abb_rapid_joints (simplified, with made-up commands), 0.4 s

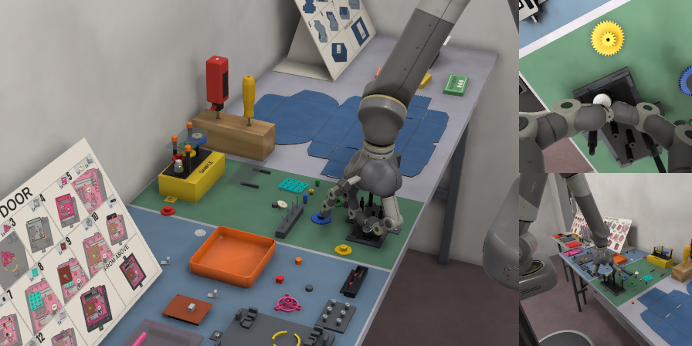R joints 21 23 17 137 -29 23 35, 426 -32 33, 4 -2 -100, 91 -40 5, 3, tips 0 -12 151, 30 95 176, 0 15 162, -30 95 176. Torso joints 732. Base. Camera -36 1360 1002, 39 -77 -50, -89 -46 1
MoveAbsJ [20.6,22.7,17.4,137.5,-28.8,22.9,35.0], v10, fine, tool0;
g_MoveTo 2.9;
Set_thumb [0.0,-11.5,151.4];
Set_index [30.3,94.5,176.4];
Set_middle [0.0,14.6,162.2];
Set_ring [-30.3,94.7,176.3];
Set_torso [732.4];
Set_base [0.0,0.0,0.0];

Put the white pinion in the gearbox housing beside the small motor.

MoveAbsJ [20.8,22.3,17.7,137.5,-28.5,23.3,34.6], v10, fine, tool0;
g_MoveTo 0.0;
Set_thumb [0.0,-12.5,156.5];
Set_middle [0.0,4.7,157.3];
Set_base [-0.1,0.0,0.0];
